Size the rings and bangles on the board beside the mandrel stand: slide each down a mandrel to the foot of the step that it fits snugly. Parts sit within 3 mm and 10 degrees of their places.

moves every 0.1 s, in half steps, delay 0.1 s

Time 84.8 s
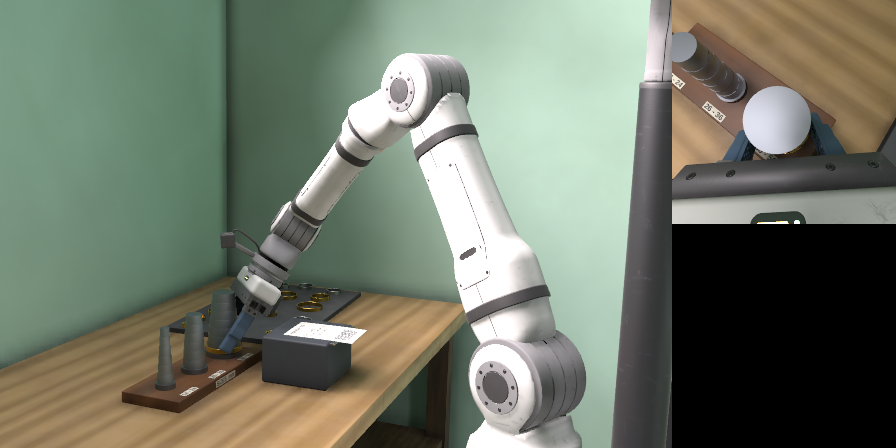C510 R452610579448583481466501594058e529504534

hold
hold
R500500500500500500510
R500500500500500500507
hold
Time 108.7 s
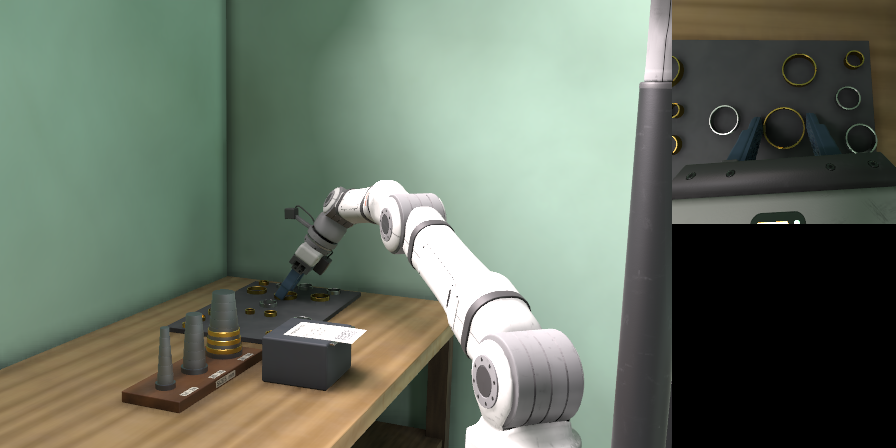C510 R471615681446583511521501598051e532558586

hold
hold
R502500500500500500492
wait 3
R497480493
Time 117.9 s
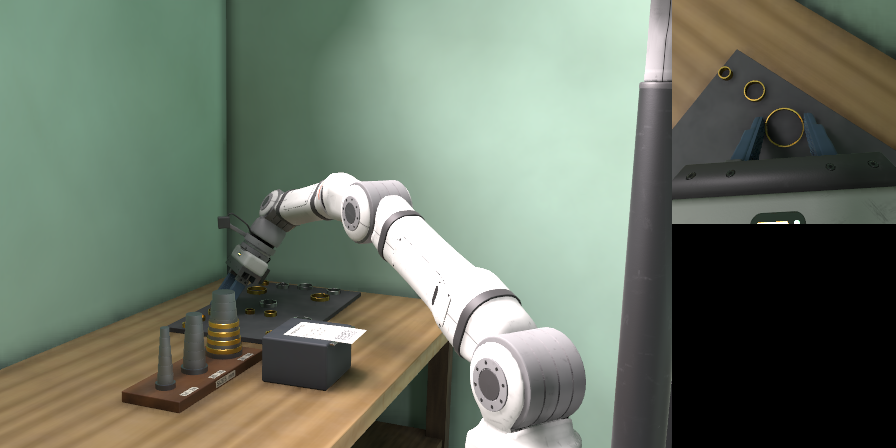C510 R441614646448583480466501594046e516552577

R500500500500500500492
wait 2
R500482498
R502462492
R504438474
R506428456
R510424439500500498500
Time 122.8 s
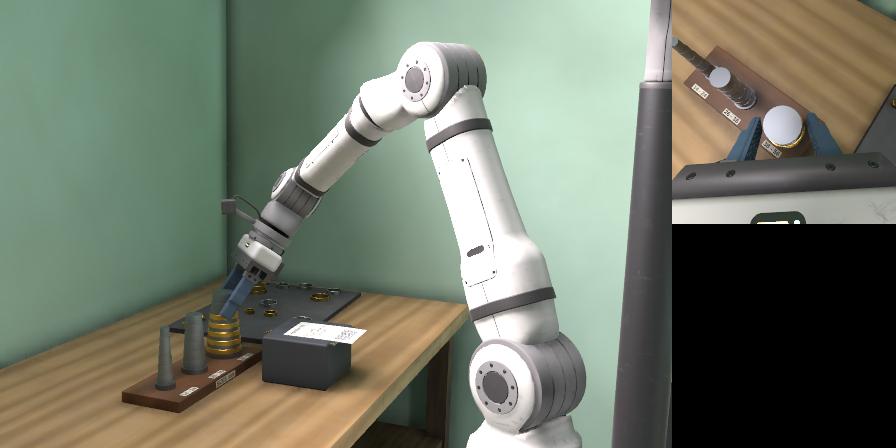C510 R452596579448583480466501594053e534500528

R501448506
R502428517
R502434544
R503458575500502500500
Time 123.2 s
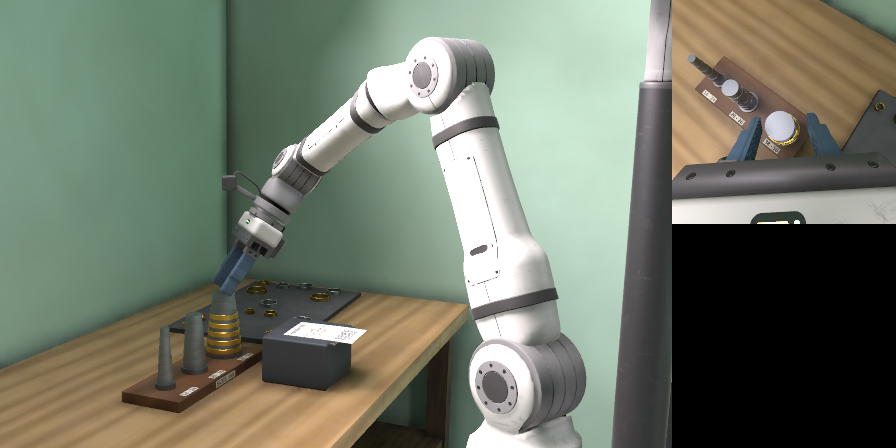C510 R452584581448583480466501594053e536499526

R502488599500508502500
R504502606500516502500
R504508606500522502500
R505512604500528502500
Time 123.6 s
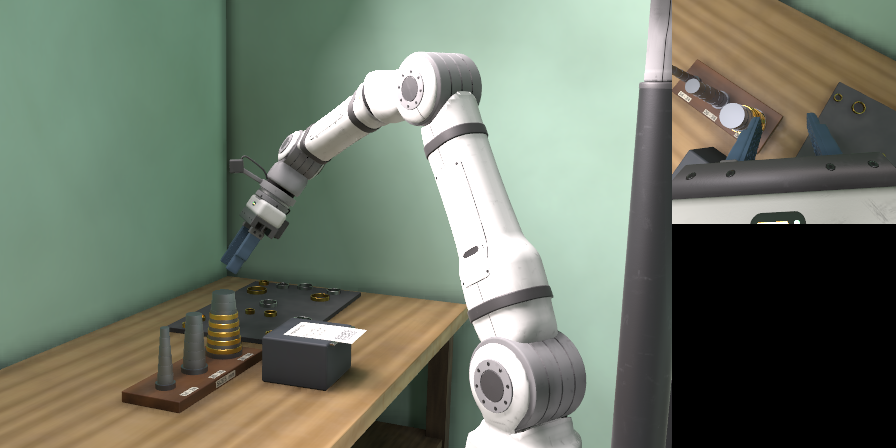C510 R452582598446583483471501596053e534503536

R505516604501532504500
R505518604501534504500
R505520604501534504500
R503522603501536502500
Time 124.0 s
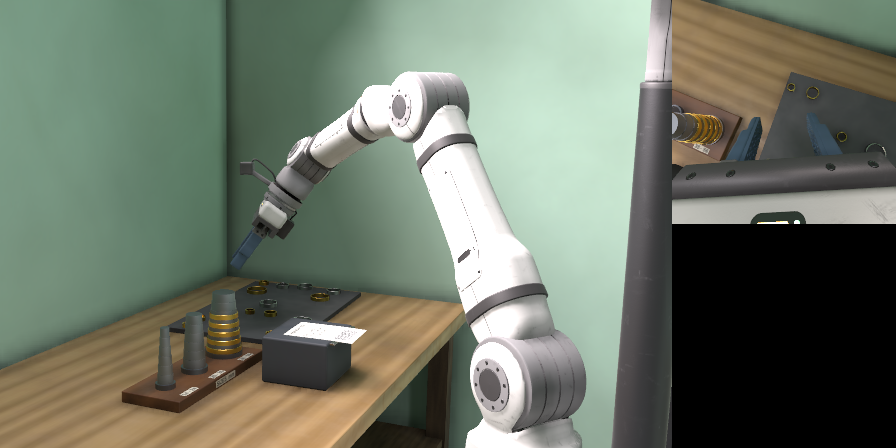C510 R453585620442581494492501600053e532509546

R503522601501538502500
R503522601503538505500
R505526602503538505500
R505526602503538505500
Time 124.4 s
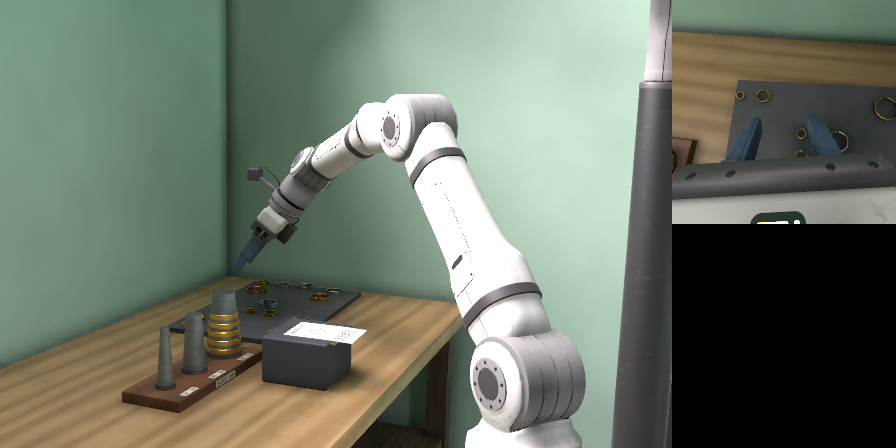C510 R453590644441580512521501598053e529517556

R503528601503536503500
R505528602503536503500
R506530600503534503500
R506532600503532503500
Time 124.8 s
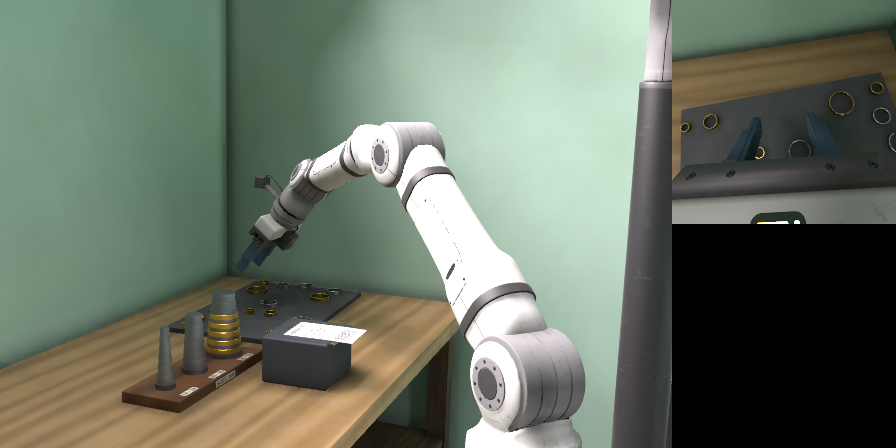C510 R454596666445579528546501589053e527528566

R504534597503530503500
R503534595503528503500
R502528579501522502500
R501522558501514502500
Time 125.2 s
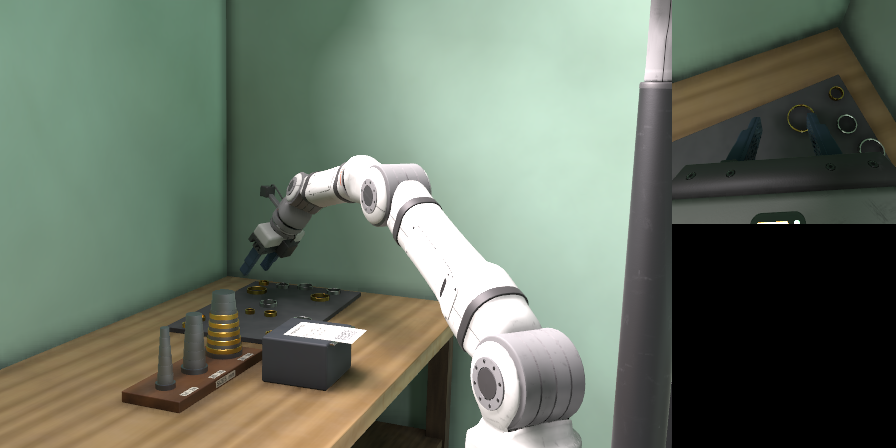C510 R455603685451578539563500578053e523545577

R500514535502508500500
R501506515502504500500
hold
hold
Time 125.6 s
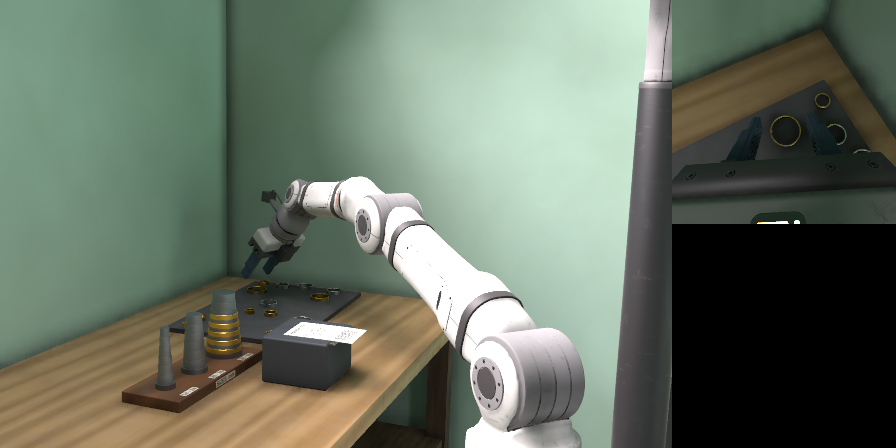C510 R455606691452577542567501575053e522558582

hold
R498518500
R500536500
R500544500
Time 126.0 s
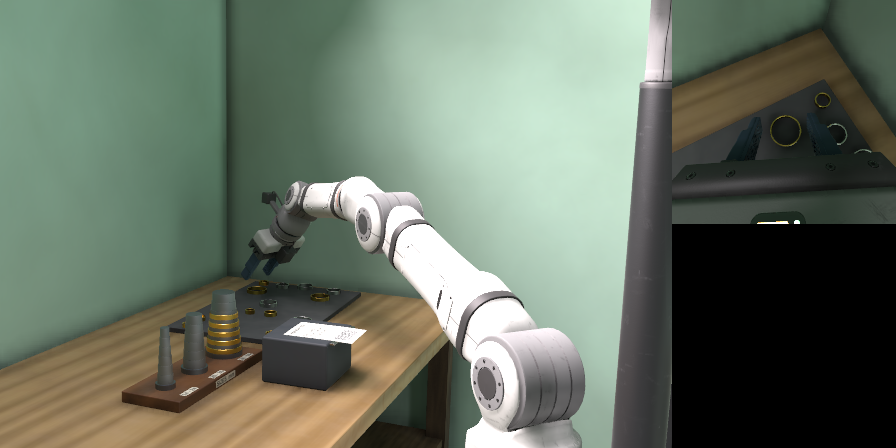C510 R455607691452577542567500575053e522557582

R500536500
R500522498
hold
hold
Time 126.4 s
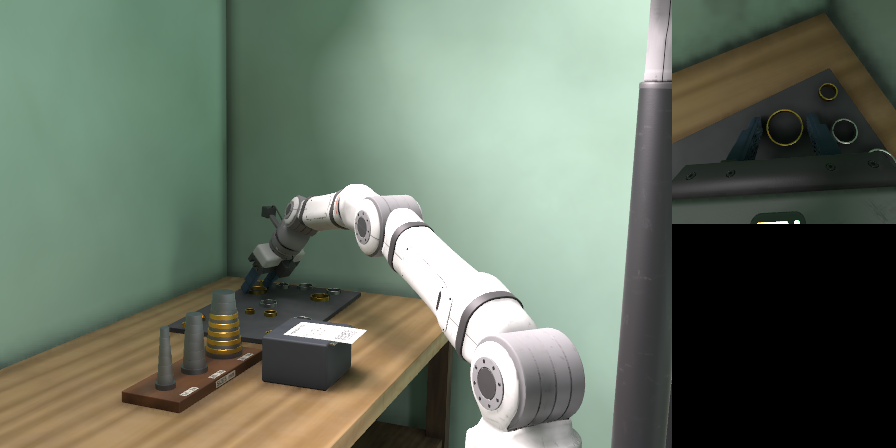C510 R455615691452577542567500575053e522559583

R500498500500500500492
hold
R500500500500500500492
R500500500500500500492
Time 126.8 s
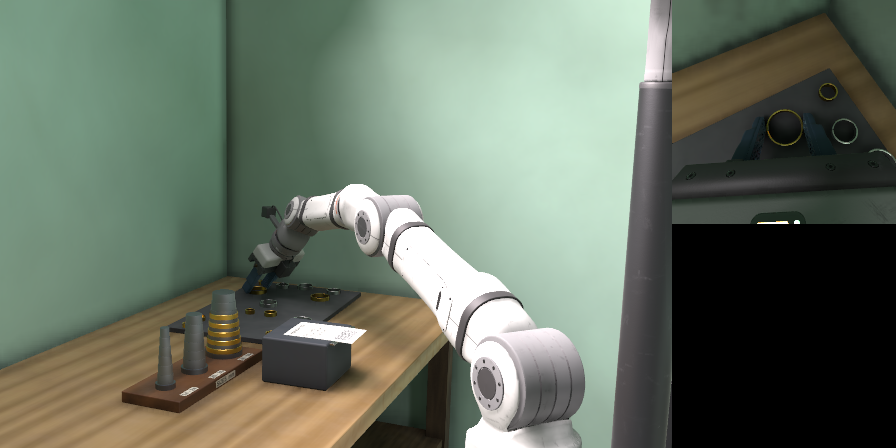C510 R455614691452577542567500575045e522559583

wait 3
R500500500500500500492
hold
hold
R501482494
R500462484
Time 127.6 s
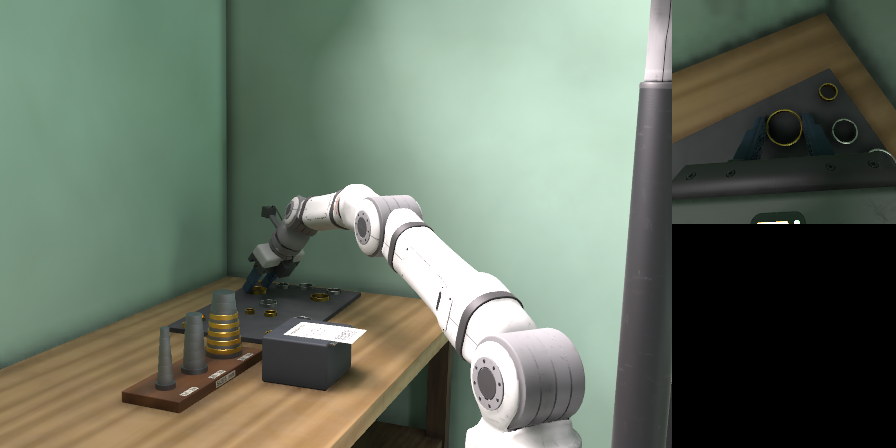C510 R455614691452577542567500575043e522559583

R499440461500496500500
R498434438500492500500
R496434421500484500500
R496442411499476498500
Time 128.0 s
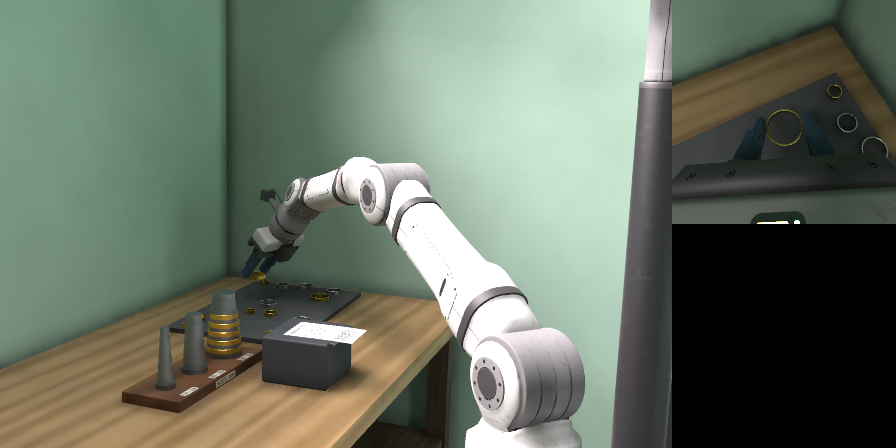C510 R455602682450577541564500577043e523545577

R495452406497468497500
R496456403497464497500
R496460403497462497500
R495466405499462498500
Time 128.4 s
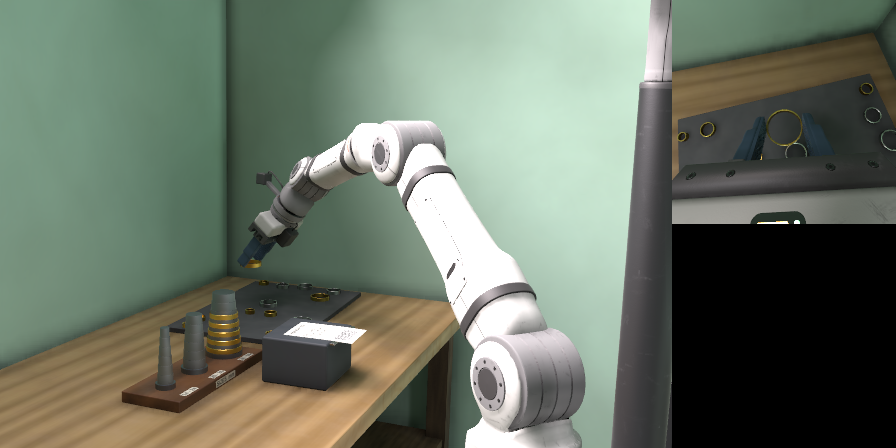C510 R454592662444578528545500589043e527527566

R494470408499462498500
R494474410499462498500
R496476411497460497500
R496478411497460497500
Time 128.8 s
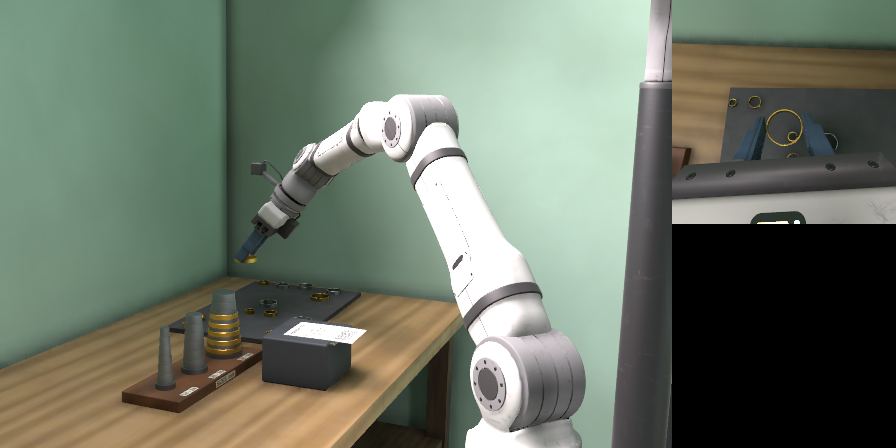C510 R454587646440579514523500597043e530518557

R496480411499460498500
R494482410499460498500
R494484410499462498500
R496486409499462498500
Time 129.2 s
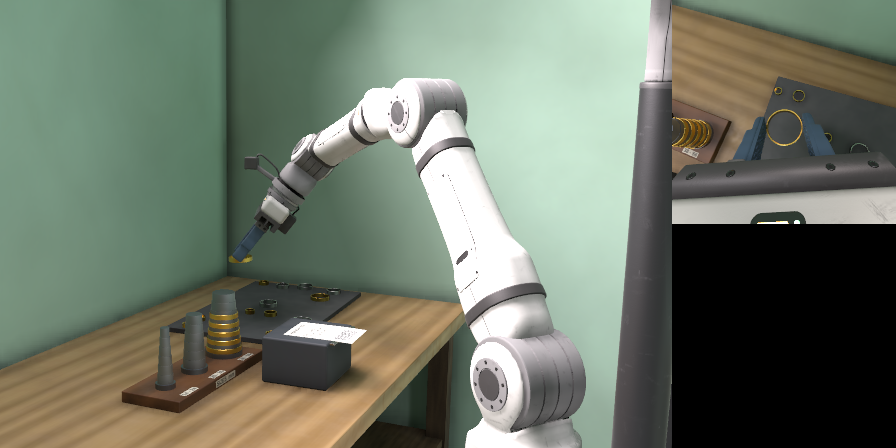C510 R453583627440580497495500600043e532512550

R495488405499460498500
R496488401500460498500
R495492398500462498500
R496494394500464498500
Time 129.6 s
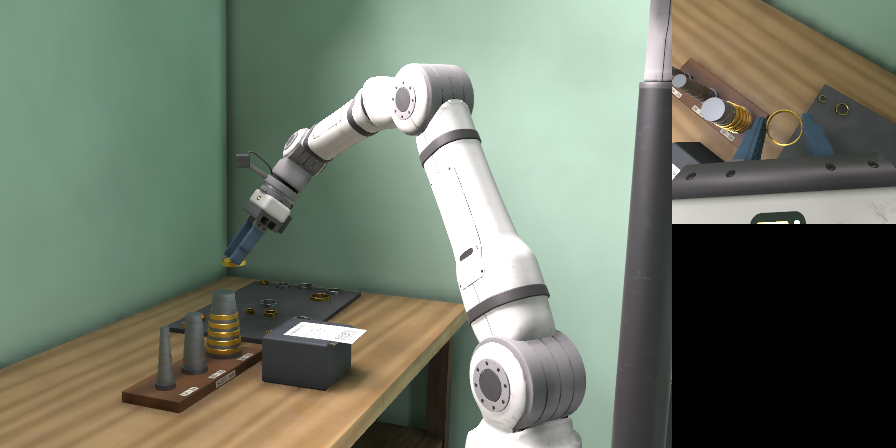C510 R453580604445581479465500594043e532507542

R497498397499466498500
R497500405499470498500
R499502426500478498500
R500504449500488498500
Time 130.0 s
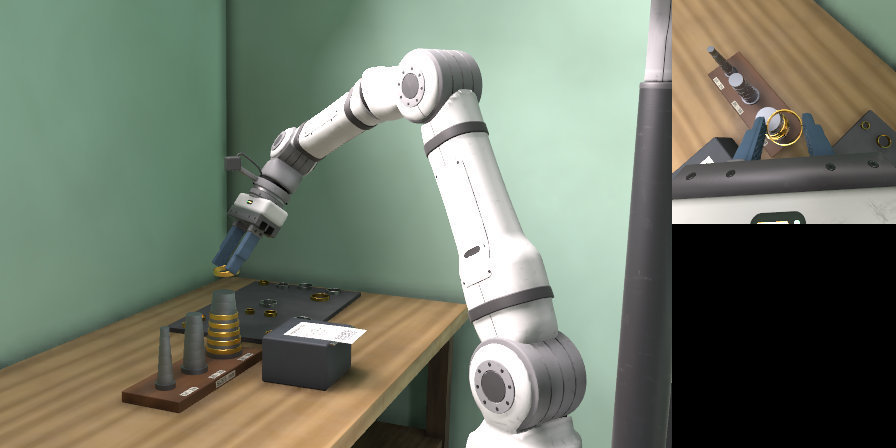C510 R452579584452581467445501583043e533502533

R500502473500494500500
hold
hold
hold
R499516498
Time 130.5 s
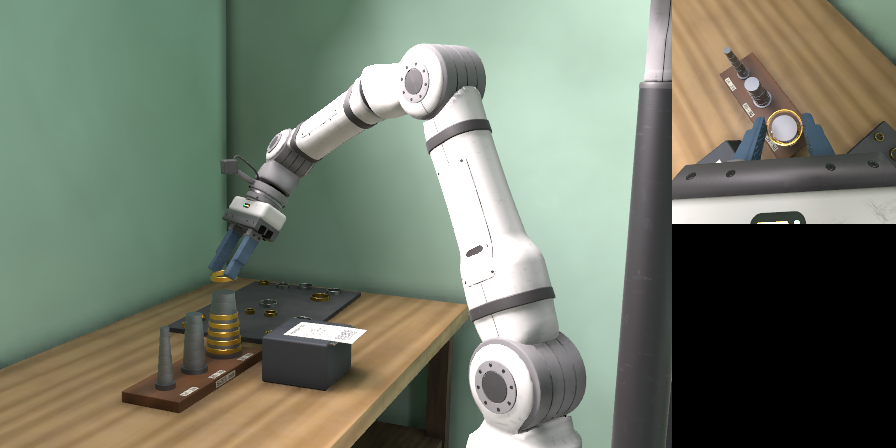C510 R452580579454582465441501581043e534501530

R499534496
R499542496
R500536500
R500526500
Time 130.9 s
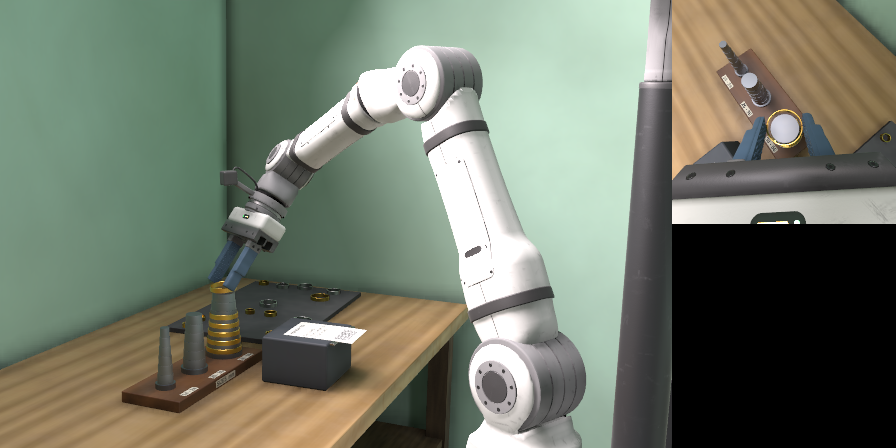C510 R452585578453581465441501581043e533501531

R500516500
R502508500498500501500
R501508502497500503500
R501510502495500505500
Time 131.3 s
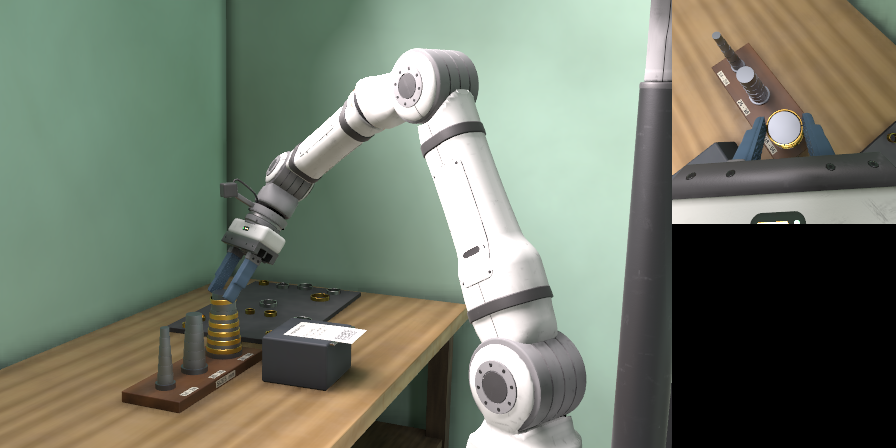C510 R452589578453581465441501581043e532502532

R500510500494500507500
R500510500496500507500
R500510500496500507500
hold
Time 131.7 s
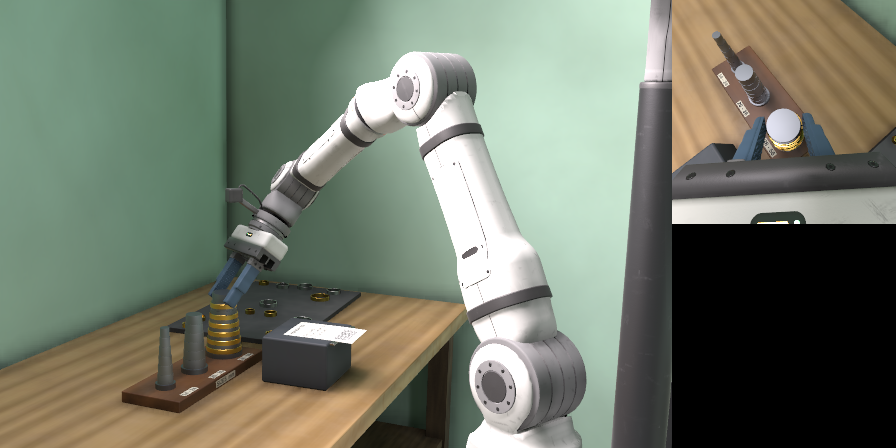C510 R452592578450578462441501581043e532503534

hold
hold
R500500500500500500510
R500500500500500500507
hold
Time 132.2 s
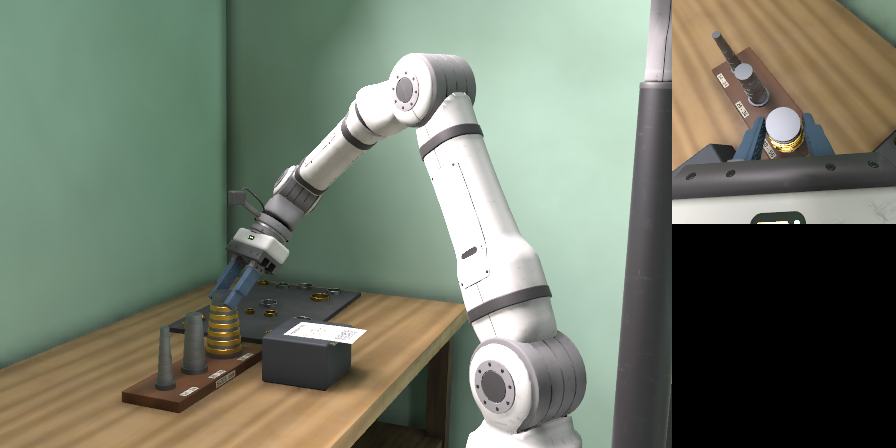C510 R452592578448576461441501581043e532503535

hold
R500496500
R500480500
R501462502
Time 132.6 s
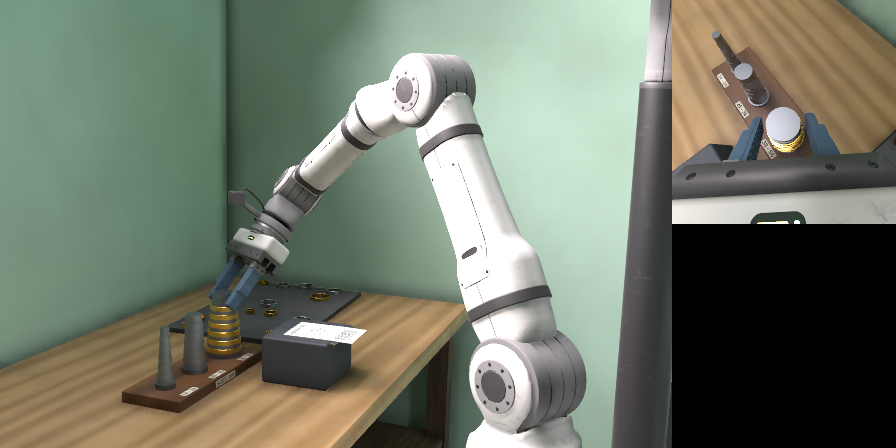C510 R452592578448576461441501581050e532503535

R511448523
R520446548
R530464575500504500500
R535488590500508498500
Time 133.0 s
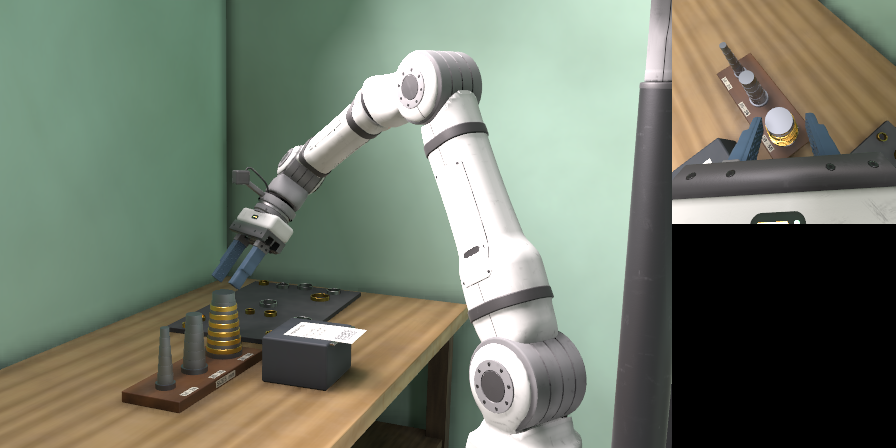C510 R454583583448576461441501581050e534503535

R539504597500512498500
R539512597500516498500
R540516595502518499500
R537518597503520497500
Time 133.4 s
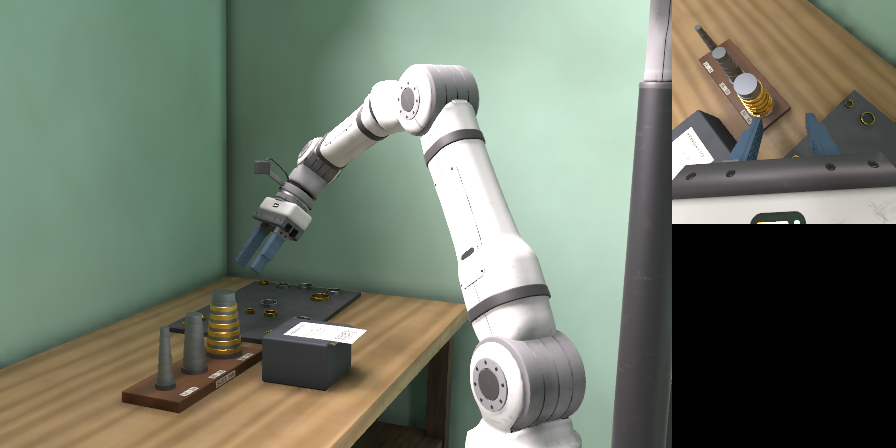C510 R461582600447577465446501584050e535507545

R537520597503522497500
R537522597503522497500
R540524595503524497500
R538526595501524496500
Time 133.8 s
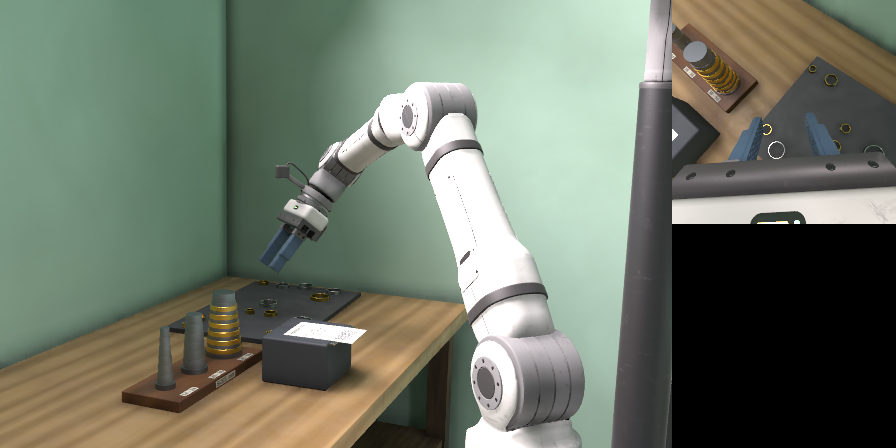C510 R468586621444579474459501591050e536514555

R536528594501524496500
R538530595501524496500
R538530593503524497500
R538530593503522497500
